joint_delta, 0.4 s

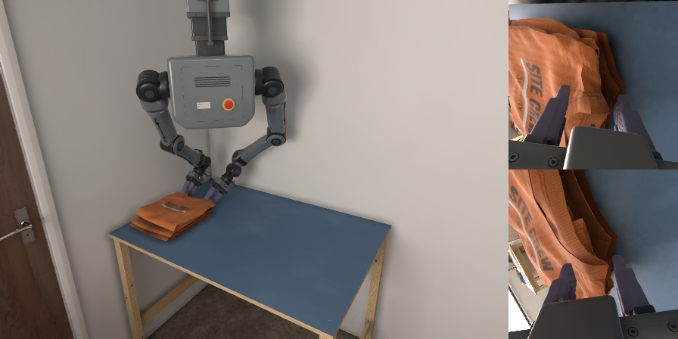R joints 31 17 -78 60 -53 10 84, 277 35 60, -36 68 -64, 31 -57 -76, 46. L joints 26 -5 -35 37 -3 -103 76, 377 162 62, -47 50 -72, 49 -53 -69, 54. Torso joints 662. Base. Camera -1413 46 892, 92 -14 -37, -15 -99 -1

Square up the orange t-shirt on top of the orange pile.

R501501500500499501499481 L510490499479502503500477 B500500500
